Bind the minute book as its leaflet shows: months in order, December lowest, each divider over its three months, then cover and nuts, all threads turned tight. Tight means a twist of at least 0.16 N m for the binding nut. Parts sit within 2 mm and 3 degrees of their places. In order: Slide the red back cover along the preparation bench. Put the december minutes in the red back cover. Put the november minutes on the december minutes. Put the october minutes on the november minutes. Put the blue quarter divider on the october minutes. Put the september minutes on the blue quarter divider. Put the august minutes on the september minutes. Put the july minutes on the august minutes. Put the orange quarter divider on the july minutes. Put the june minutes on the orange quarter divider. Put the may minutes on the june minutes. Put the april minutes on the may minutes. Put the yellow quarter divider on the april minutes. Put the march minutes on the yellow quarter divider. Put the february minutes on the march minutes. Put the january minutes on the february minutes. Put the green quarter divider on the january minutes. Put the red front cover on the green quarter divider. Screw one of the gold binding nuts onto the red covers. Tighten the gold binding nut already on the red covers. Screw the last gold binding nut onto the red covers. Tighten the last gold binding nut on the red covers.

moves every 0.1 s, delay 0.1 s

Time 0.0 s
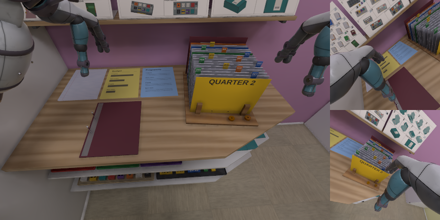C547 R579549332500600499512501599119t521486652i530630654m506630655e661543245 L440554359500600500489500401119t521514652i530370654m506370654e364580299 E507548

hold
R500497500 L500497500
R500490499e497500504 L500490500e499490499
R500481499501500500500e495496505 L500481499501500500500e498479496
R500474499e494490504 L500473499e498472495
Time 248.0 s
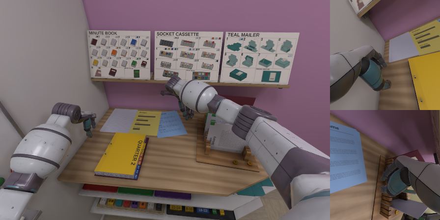C533 R541638449533587464555513582015t521540653i534575655m509576654e576579353 L387640410499600505526506403052t521478653i530406654m506406654e389612270 E474534

R538491526501478482500e512486501
R539492526502479482500
R537493523502480484500
R535494518501483486500
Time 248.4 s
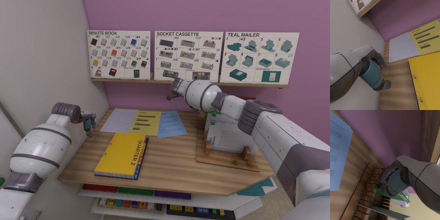C533 R558634459562576478531502595015t521540653i534575655m509576654e581574353 L387640410499600506526506403052t521478653i530406654m506406654e389612270 E474534

R529496512501487490500
R522498507501491494500
R512500503
hold
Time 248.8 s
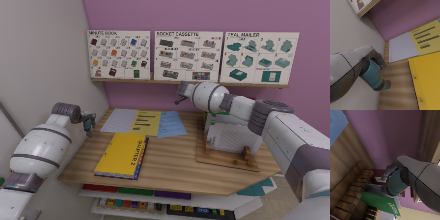C533 R567633462569570485521500598015t521540653i534575655m509576654e587573351 L387640410499600506526506403052t521478653i530406654m506406654e389612271 E474534

R499500501500500500500
R499500500
hold
R502500499
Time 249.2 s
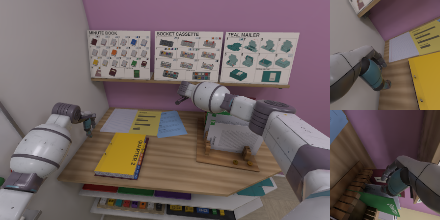C533 R567633462569570485521500598015t521540653i534575655m509576654e588573351 L387640410499600505526506403052t521478653i530406654m506406654e389612270 E474534

R505500497
R509500497
R511500497
R512500497
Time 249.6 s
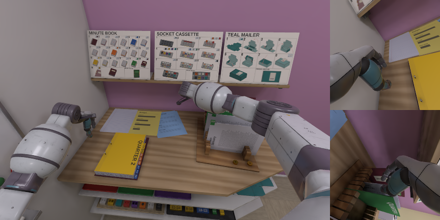C533 R570633461569570485521500598015t521540653i534575655m509576654e591573350 L387640410499600506526506403052t521478653i530406654m506406654e389612271 E474534

R510500498
R506501499
hold
hold
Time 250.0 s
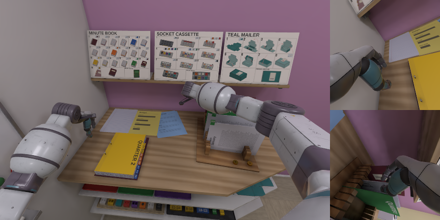C533 R572633461569571485521500598014t521541653i534575655m509576654e593573349 L387640410499600506526506403052t521478653i530406654m506406654e389612271 E474534

Rt501500500
Rt501502500i500497500
Rt500505500i500494500m501496501
R501500500t500505500i500494500
R501500500t500505500i500493499m500496500
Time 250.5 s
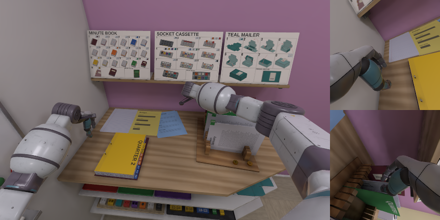C533 R572633461569570485521500598009t521544653i534571655m509574655e593573349 L387640410499600506526506403052t521478653i530406654m506406654e389612271 E474534

Rt500504500i500494500m500494500
Rt500504500m500494500
Rt500499500i500500499m500495500
Rt500506498i499495498m499498498
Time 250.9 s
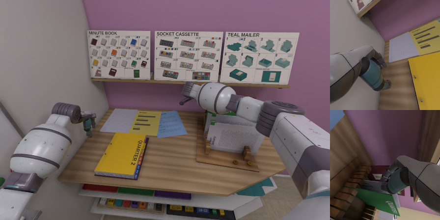C533 R573633461569571485521500598000t521546654i534567656m509568655e593573349 L387640411499600506526506403052t521478653i530406654m506406654e389612271 E474534

Rt502517494i498490496m499495496
Rt503527489i497486495m499490494
Rt503528488i496485494m499489494
R498500500
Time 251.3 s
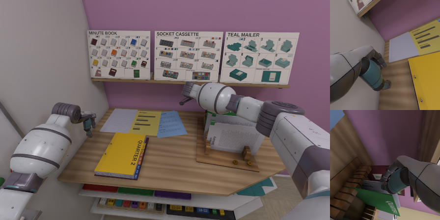C533 R573633461569571485521500598000t521549653i534566655m509566653e593573349 L387640410499600506526506403052t521478653i530406654m506406654e389612271 E474534

R487499503e490497505
R472498506
R456498509m499490495
R448499511
